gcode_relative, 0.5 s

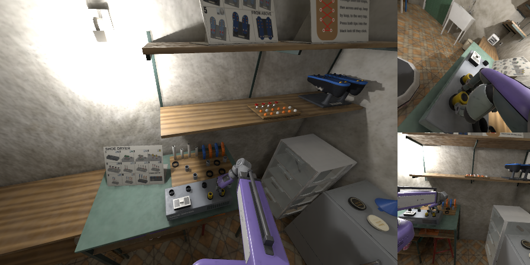R 492 38 121, -1 0 -100, -27 96 0, 20, tips 15 28 122, 23 62 123, 7 63 123, -8 29 64, -18 31 57. Base. Camera 42 174 922, 80 2 -60, 3 -100 0

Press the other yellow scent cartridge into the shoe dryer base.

G91 G1 X-1.1 Y0.1 Z-15.7 A0.0 B0.0 C0.0 S4.8
M100 (thumb) -0.1 2.6 -1.1
M100 (index) 0.7 -2.2 -1.0
M100 (middle) -0.7 -1.9 -0.6
